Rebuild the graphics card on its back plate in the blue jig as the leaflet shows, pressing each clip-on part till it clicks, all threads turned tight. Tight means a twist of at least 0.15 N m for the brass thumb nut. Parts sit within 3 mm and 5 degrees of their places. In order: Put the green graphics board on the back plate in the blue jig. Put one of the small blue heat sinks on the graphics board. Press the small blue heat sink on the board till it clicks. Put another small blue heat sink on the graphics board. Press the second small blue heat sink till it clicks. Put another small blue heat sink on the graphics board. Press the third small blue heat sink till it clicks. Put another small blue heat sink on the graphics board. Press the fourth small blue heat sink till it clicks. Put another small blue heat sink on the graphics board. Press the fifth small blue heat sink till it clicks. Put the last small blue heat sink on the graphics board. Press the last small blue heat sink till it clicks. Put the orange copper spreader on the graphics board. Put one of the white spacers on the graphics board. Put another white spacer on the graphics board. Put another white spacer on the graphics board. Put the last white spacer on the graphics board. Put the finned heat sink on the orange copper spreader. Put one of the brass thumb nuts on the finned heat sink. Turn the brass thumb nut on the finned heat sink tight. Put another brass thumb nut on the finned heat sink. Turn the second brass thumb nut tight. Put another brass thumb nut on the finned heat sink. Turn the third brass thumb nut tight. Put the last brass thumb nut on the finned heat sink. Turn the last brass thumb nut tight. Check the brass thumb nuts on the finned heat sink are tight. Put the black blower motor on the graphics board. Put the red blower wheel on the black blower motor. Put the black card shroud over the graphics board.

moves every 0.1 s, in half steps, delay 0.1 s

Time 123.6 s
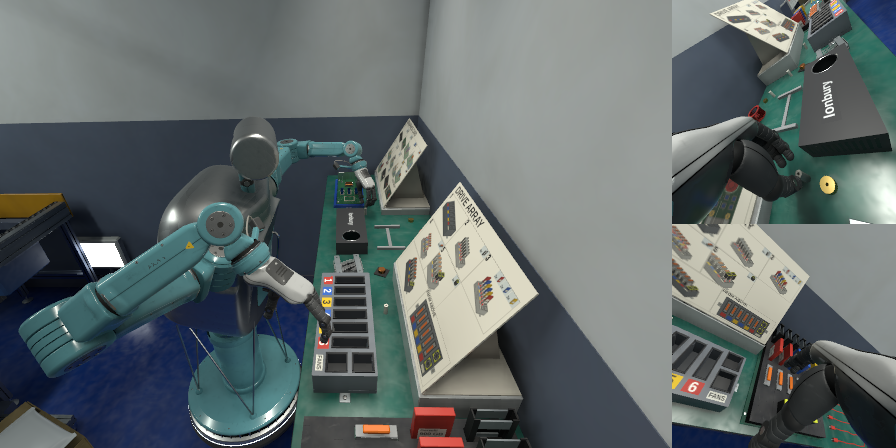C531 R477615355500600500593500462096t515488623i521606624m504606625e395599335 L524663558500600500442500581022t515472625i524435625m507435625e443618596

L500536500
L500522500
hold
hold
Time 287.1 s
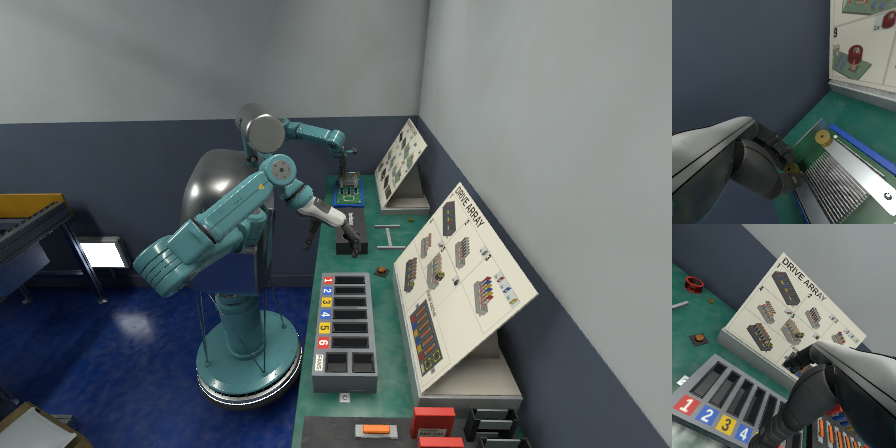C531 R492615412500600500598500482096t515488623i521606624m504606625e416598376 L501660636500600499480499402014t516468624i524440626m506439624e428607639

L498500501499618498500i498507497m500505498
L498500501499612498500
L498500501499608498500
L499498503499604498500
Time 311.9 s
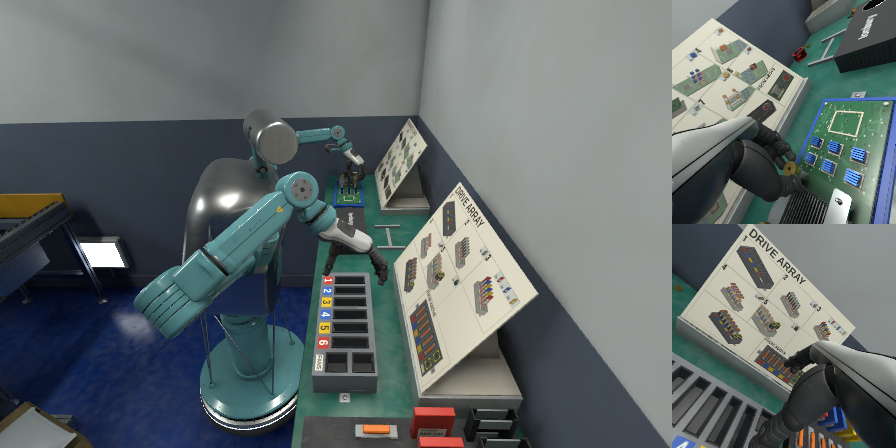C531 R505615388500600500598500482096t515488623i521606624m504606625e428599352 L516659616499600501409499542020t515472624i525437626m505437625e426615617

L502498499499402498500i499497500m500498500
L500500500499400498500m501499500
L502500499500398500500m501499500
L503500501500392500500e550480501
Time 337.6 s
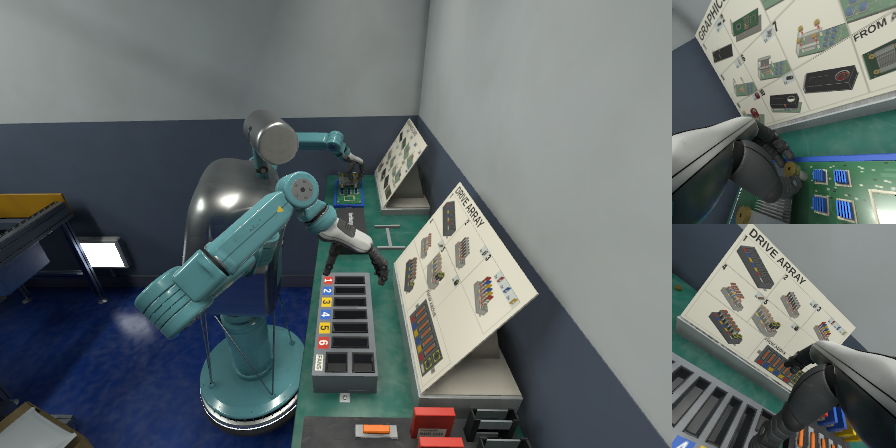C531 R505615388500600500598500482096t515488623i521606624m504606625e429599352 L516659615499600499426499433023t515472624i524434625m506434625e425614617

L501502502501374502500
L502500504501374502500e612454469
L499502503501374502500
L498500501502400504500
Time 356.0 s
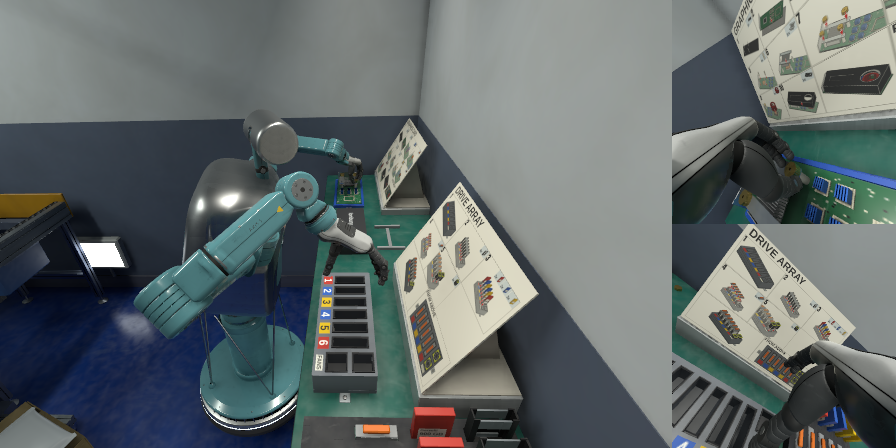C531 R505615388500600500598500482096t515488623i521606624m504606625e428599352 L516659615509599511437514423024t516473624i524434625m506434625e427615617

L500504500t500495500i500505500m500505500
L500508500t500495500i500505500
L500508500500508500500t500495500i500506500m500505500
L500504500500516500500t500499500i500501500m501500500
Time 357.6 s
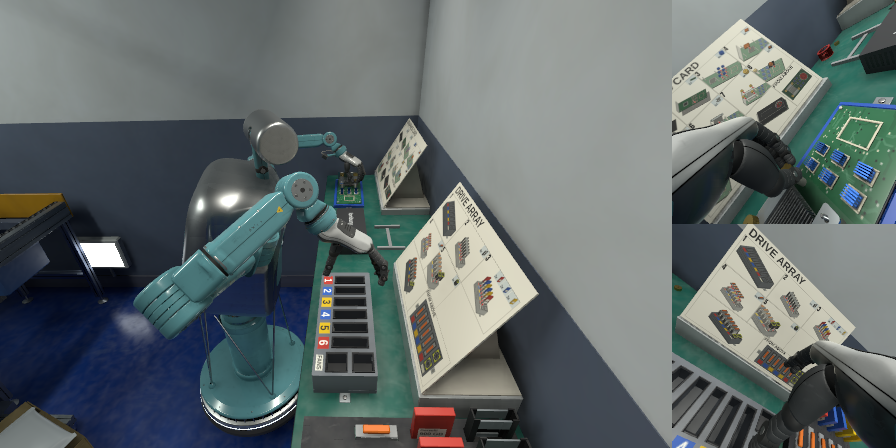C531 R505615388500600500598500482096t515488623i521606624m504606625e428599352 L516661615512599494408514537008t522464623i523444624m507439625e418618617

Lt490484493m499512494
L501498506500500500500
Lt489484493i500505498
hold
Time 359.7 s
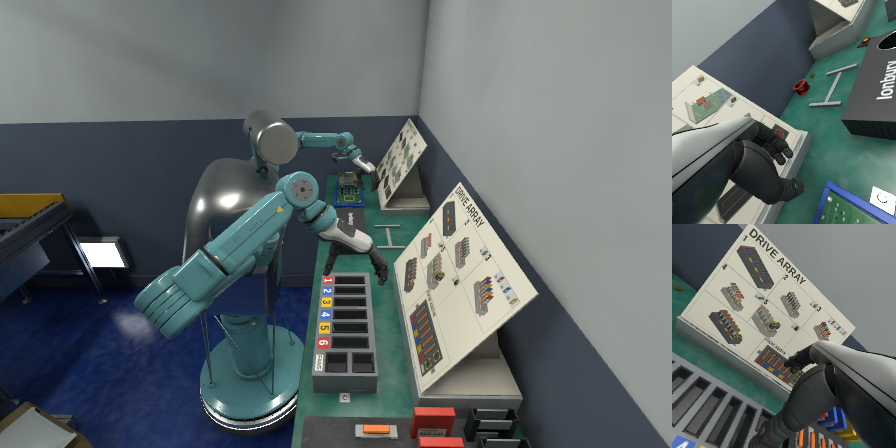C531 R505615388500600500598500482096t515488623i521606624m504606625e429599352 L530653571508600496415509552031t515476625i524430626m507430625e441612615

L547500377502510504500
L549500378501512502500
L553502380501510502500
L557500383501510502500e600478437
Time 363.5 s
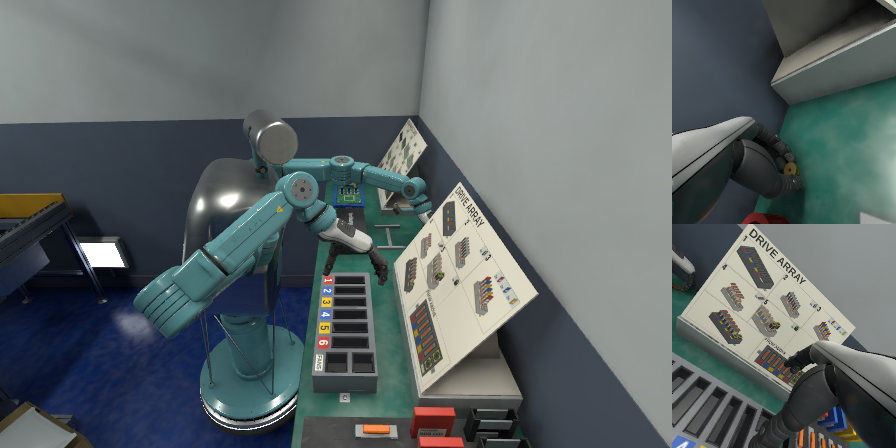C531 R505615388500600500598500482096t515488623i521606624m504606625e428599352 L575672487499600500431499573017t515471625i524440626m507439626e500619543

Lt500491498i499503499m499502499
Lt501489497i499503498m499503498
hold
Li499504499
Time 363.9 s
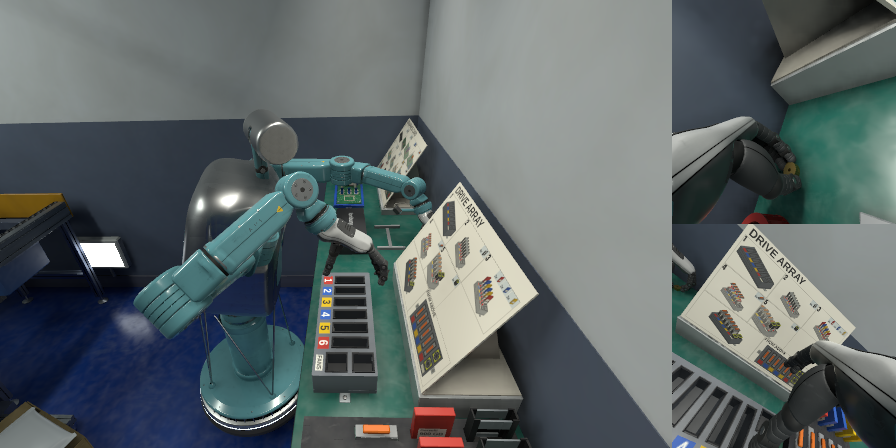C531 R505615388500600500598500482096t515488623i521606624m504606625e428599352 L575672487500600500431499573016t515470625i524440625m506439625e500619543

Li499504499
hold
L500494500
L500478500
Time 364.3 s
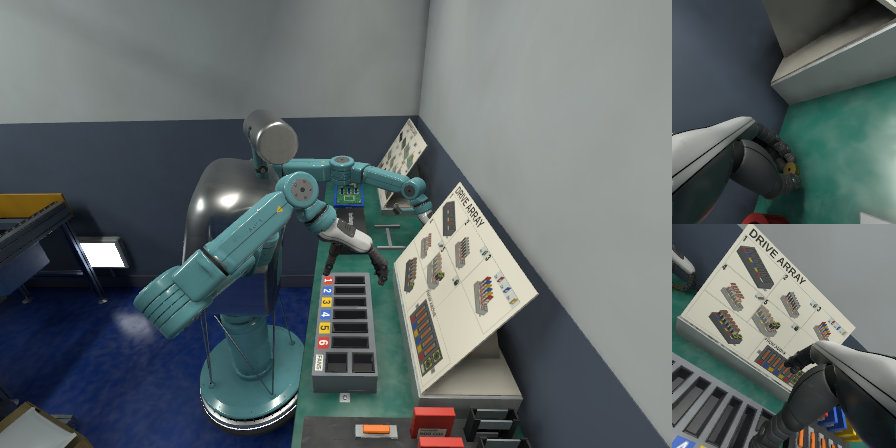C531 R505615388500600500598500482096t515488623i521606624m504606625e428599352 L575672487499600500431499573015t515470625i524440626m506439625e500619543

L501454502
L497432504500498500500e499456507
L487430518500490500500
L471446540502480499500
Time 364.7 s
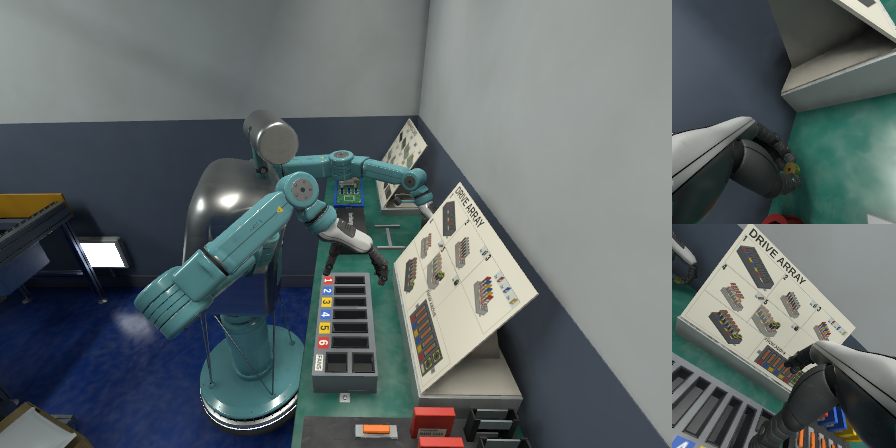C531 R505615388500600500598500482096t515488623i521606624m504606625e429599352 L575660488500600500429500571015t515469625i524440626m506439625e500612547

L453470562500470500500
L440488576498462501500
L433498584498458501500
L431500585499456503500e450452591
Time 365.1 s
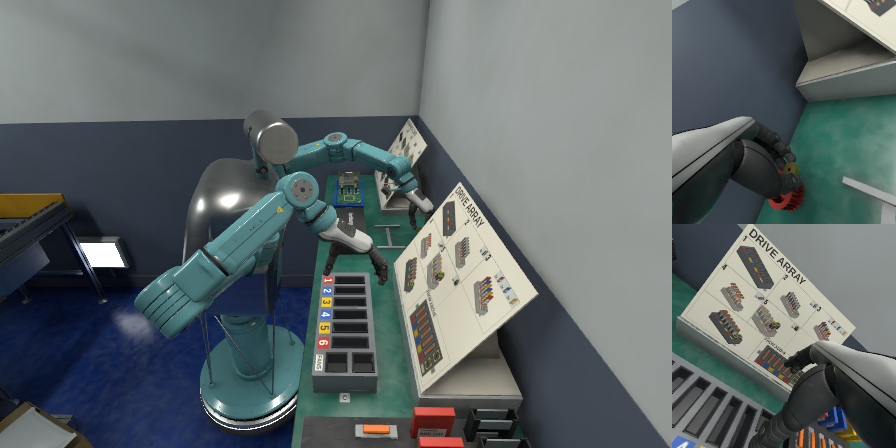C531 R505615388500600500598500482096t515488623i521606624m504606625e429599352 L565656501500600500416500554015t515469625i524440626m506439625e496604563

L431502588501456502500e448456579
L431500588501456502500e447468572
L432502587501456502500e447480568
L435500588499456503500e446482562
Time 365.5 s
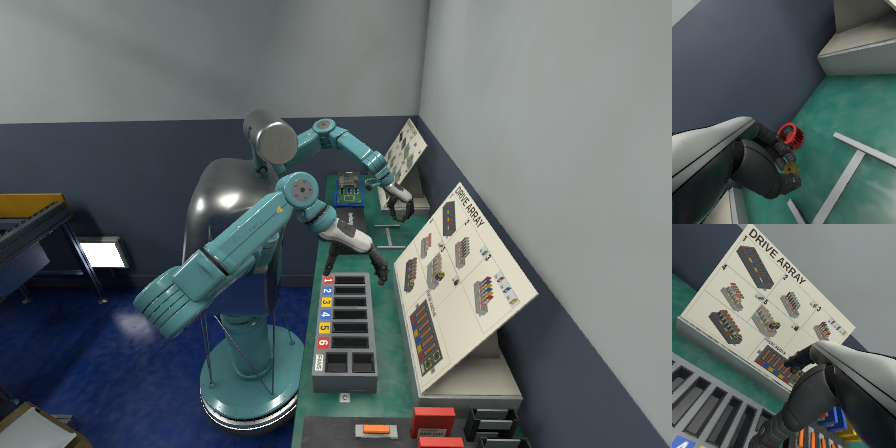C531 R505615388500600500598500482096t515488623i521606624m504606625e428599352 L551656519501600500403501525015t515469625i524440626m506439625e485595581

L437500591501454502500t500491498i499505498
L438500593501454502500
L440500594501456502500
L441500596501456502500e439500547
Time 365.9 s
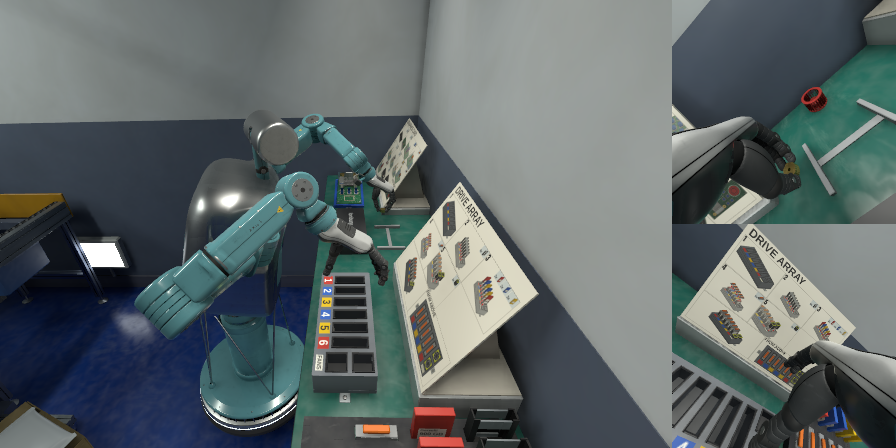C531 R505615388500600500598500482096t515488623i521606624m504606625e429599352 L538656538501600499400500493015t515470625i524440625m506439625e473593594

L444500596501454502500
L447500597502454504500
L448500599502456504500
L450500600501456502500e433518537
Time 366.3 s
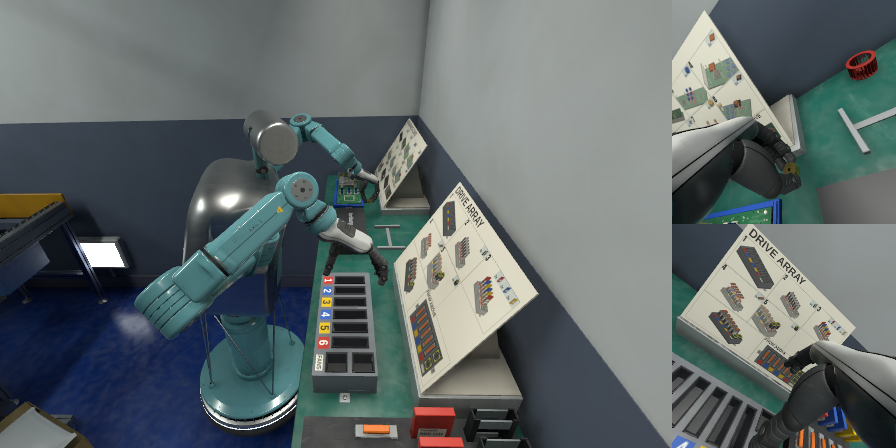C531 R505615388500600500598500482096t515488623i521606624m504606625e429599352 L525656560500600499409500458015t515470625i524440625m506439625e456596607

L451500602501454502500e435520531
L454500603503454501500e436526529
L457502603502456504500e437530526
L457502603502456504500e440528520
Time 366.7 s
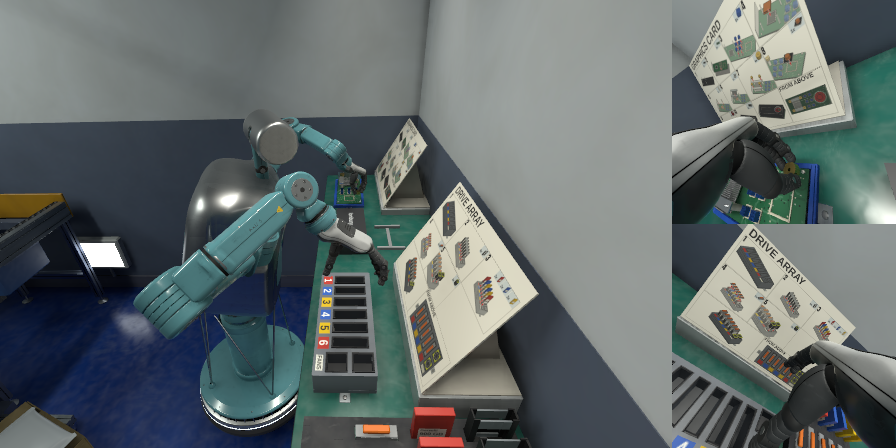C531 R505615388500600500598500482096t515488623i521606624m504606625e428599352 L516656579501600499424500434015t515470625i524440625m506439625e445600612

L458500605501454502500
L457498603503454501500
L460500602501456502500
L460500597501460502500
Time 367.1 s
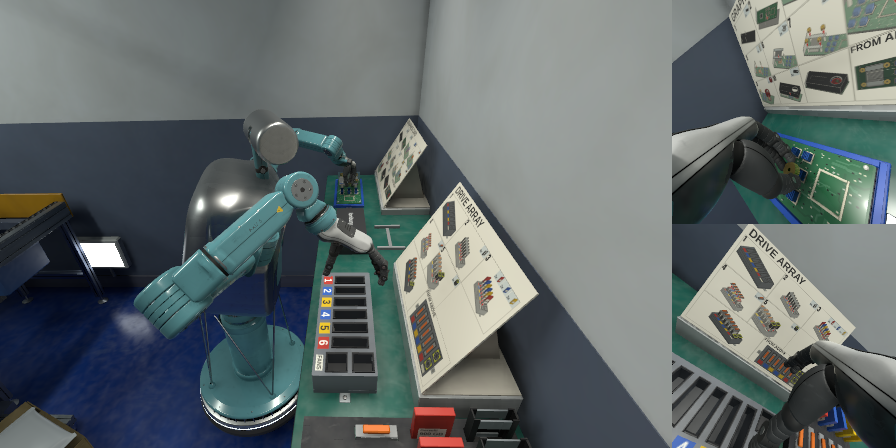C531 R505615388500600500598500482096t515488623i521606624m504606625e428599352 L507656600500600499449499414015t515470625i524440625m506439625e432607616

L466500583501464502500
L475500560503474501500
L485500537503484501500
hold
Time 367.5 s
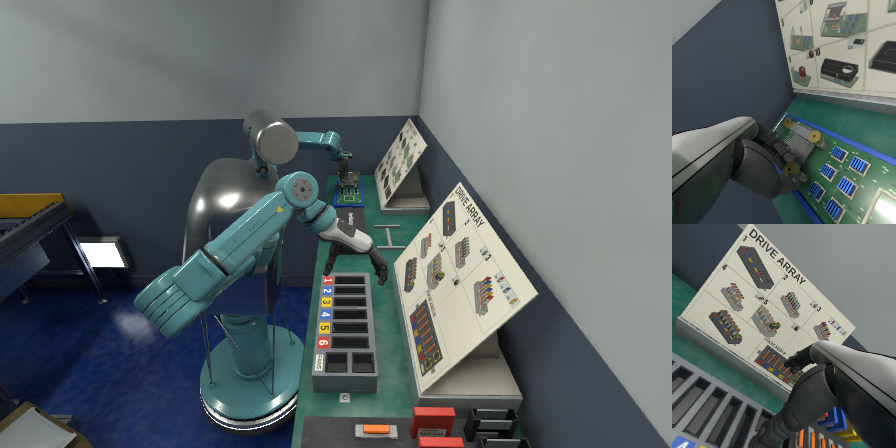C531 R505615388500600500598500482096t515488623i521606624m504606625e429599352 L500656616500600499471499404015t515470625i524440625m506439625e424613617

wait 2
L500500500
hold
L500504500
L499510498
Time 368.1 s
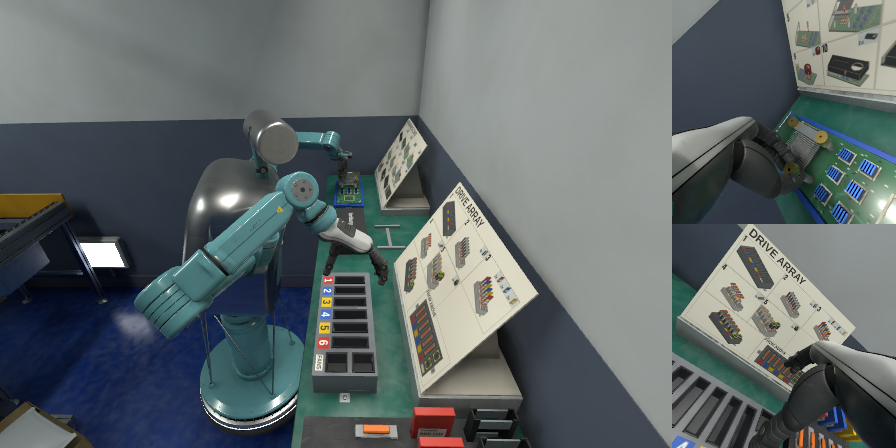C531 R505615388500600500598500482096t515488623i521606624m504606625e429599352 L500656617500600500471500404015t515470625i524440625m506439625e424613617

L499514498
L499514498
L500510500
L500504500
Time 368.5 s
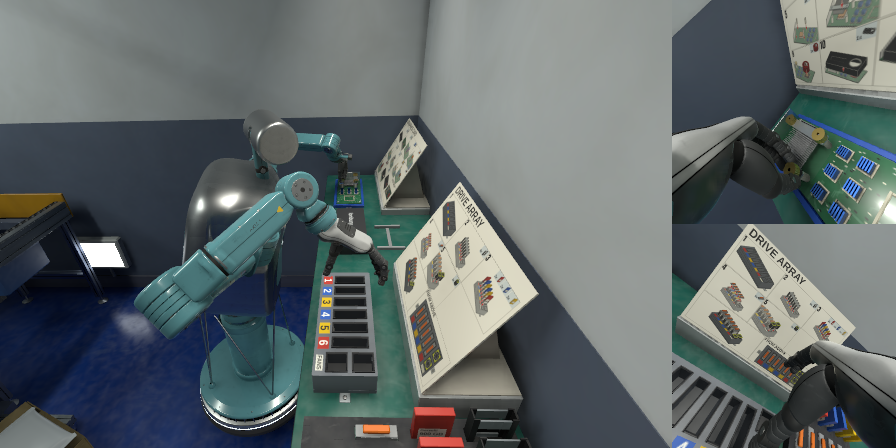C531 R505615388500600500598500482096t515488623i521606624m504606625e429599352 L500658616500600500471500404015t515470625i524440625m506439625e424614617

hold
hold
hold
hold
L499500498499546498500t500488497i499507498m500506497
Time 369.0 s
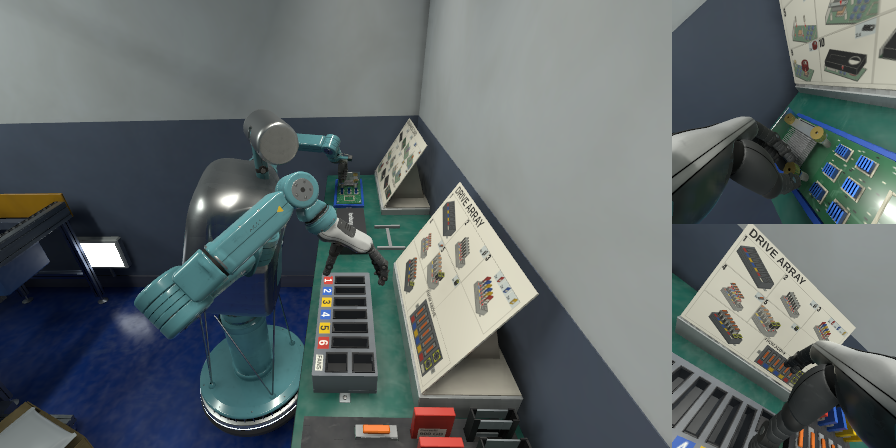C531 R505615388500600500598500482096t515488623i521606624m504606625e429599352 L500659616500600500471500404015t515469625i524440625m506439625e424614617

L499502498499590498500t501486496i498508498m500507497
L497502499499612498500
L499502498500614500500t500486496i498509497
L499502498500612500500
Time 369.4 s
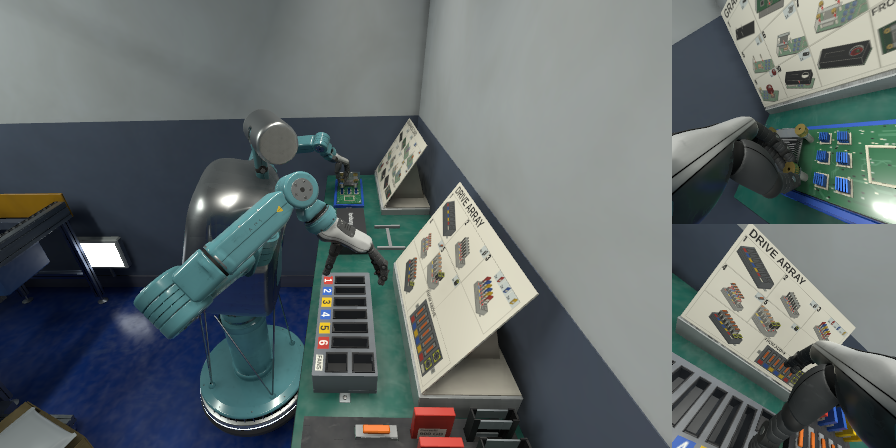C531 R505615388500600500598500482096t515488623i521606624m504606625e428599352 L500659616499600499421499438014t515468625i524440626m506439625e412622616

L497502499500610500500
L497502499499610498500
L498502501499610498500
L498502501500610500500
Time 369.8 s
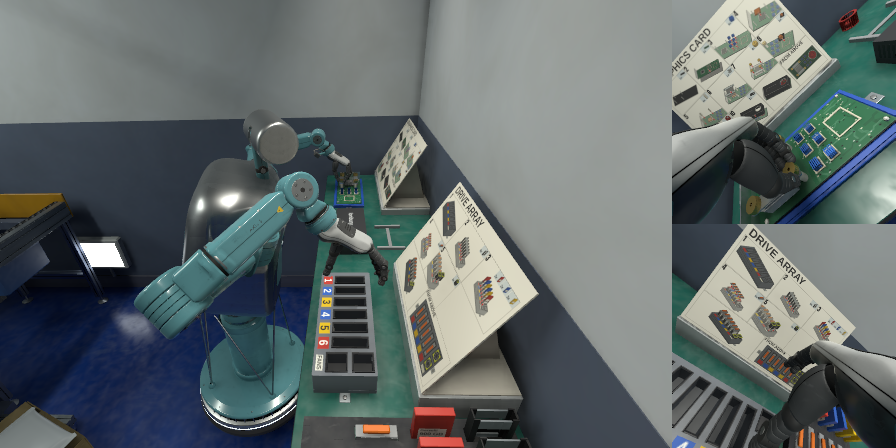C531 R505615388500600500598500482096t515488623i521606624m504606625e428599352 L500659616500600500401500512014t514468625i524440625m506439625e406625615

L500502500500612500500
L500502500500614500500
L500500500500612500500
L500500500500578500500e575462502
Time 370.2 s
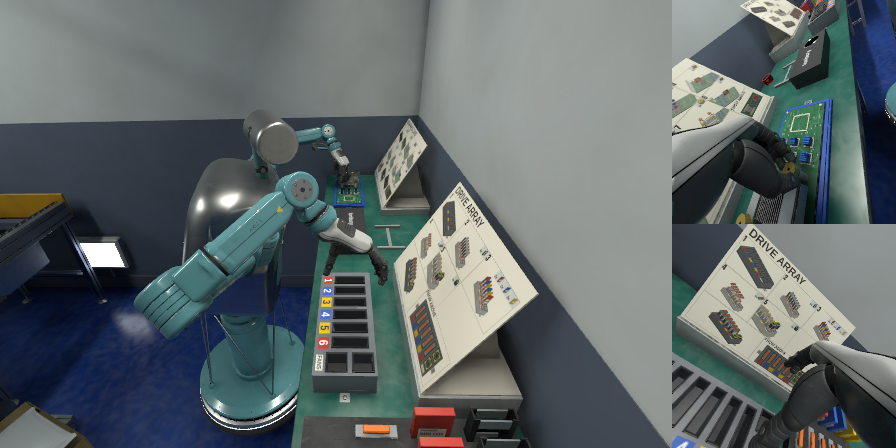C531 R505615388500600500598500482096t515488623i521606624m504606625e428599352 L500659616500600500440500580014t514468625i524441625m506439625e419617617

L500500500500534500500
hold
hold
hold
Lt501491498i499505499m500504498
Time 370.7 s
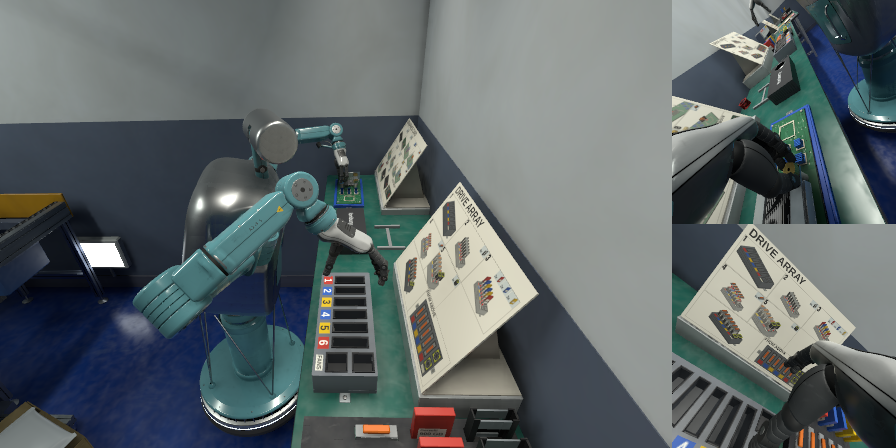C531 R505615388500600500598500482096t515488623i521606624m504606625e428598352 L500659616500600500461500592014t514469625i524441625m506440625e428613617

L501498502500490500500t500499500i500501500m500501500
L501498502500448500500t500501500i500499500m500499500
L500498500501404502500t500501500i500499500m500499500
L500498500500384500500t500502500i500498500m500498500e405556491
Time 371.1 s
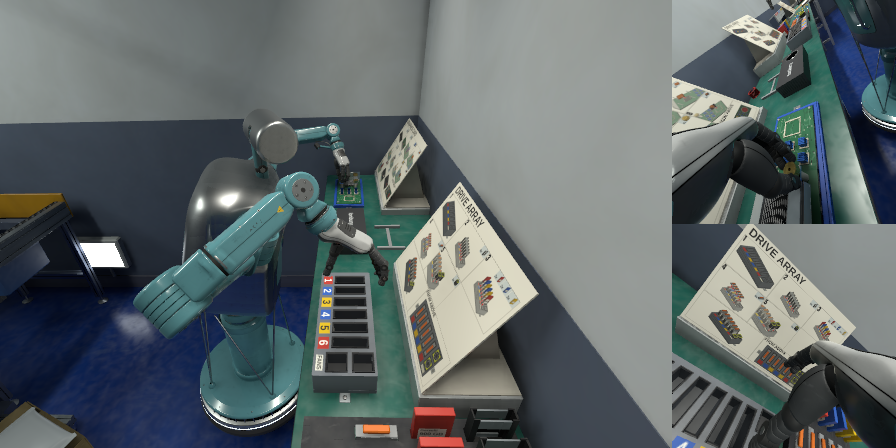C531 R505615388500600500598500482096t515488623i521606624m504606625e428598352 L500659616499600500432499574018t514470625i524439626m506437626e419616617

L500498500501384497500t500502500i500498500m500498500
L502498499501388497500t500504499i499495499m500496499e443546485
L500498500499392498500t501502499
L502498499499392498500i499496499m500498499
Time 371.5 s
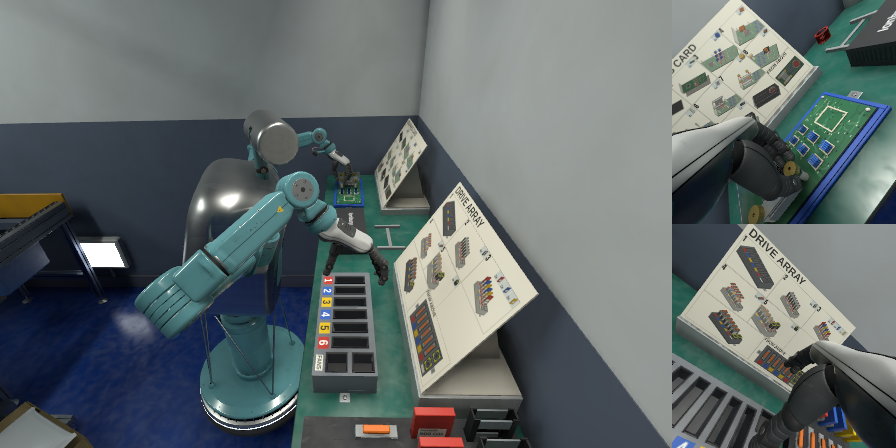C531 R505615388500600500598500482096t515488623i521606624m504606625e429599352 L500659616499600500401499511023t514473625i524436625m506435625e408624615

L502502499500392500500i500499500
L503500501500390500500
L501500502500386500500
L503498501502382499500
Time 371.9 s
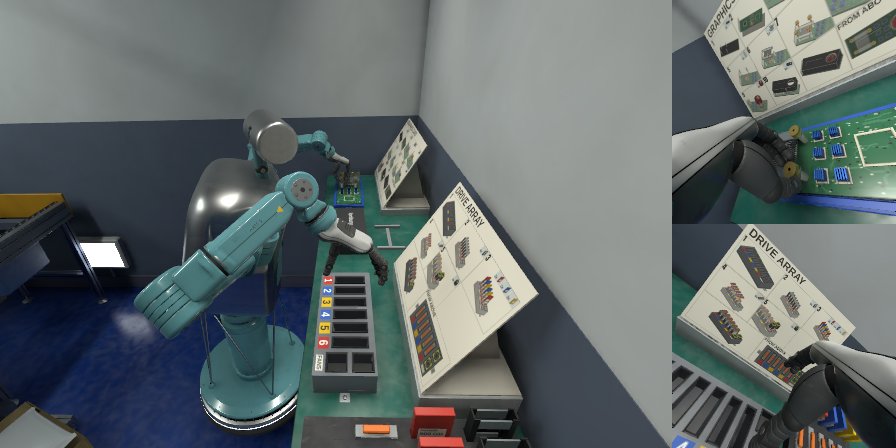C531 R505615388500600500598500482096t515488623i521606624m504606625e429599352 L500659616499600499421499438025t515473624i523433625m506433625e408623616

L503500501502378499500
L501500502500376500500e614444502
L500502500501376502500
L500500500501386502500e604456484
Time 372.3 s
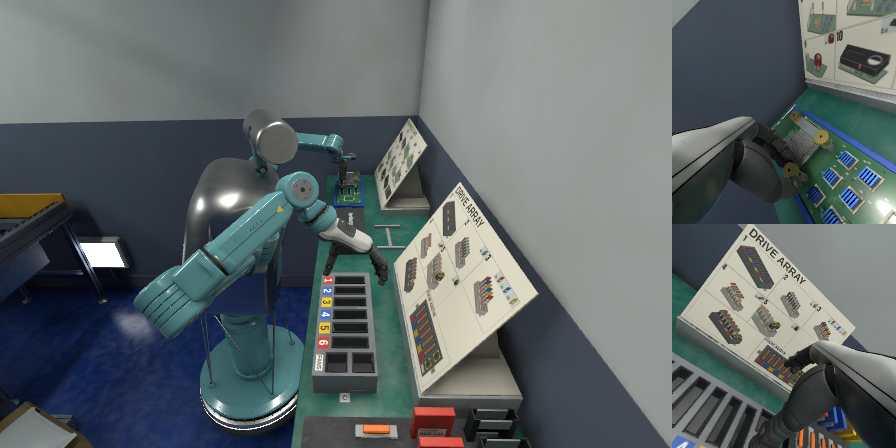C531 R505615388500600500598500482096t515488623i521606624m504606625e428598352 L500659617501600499496499400025t515473624i524434625m506433625e427613617

L500502500502428504500
hold
hold
L499500498498500501500
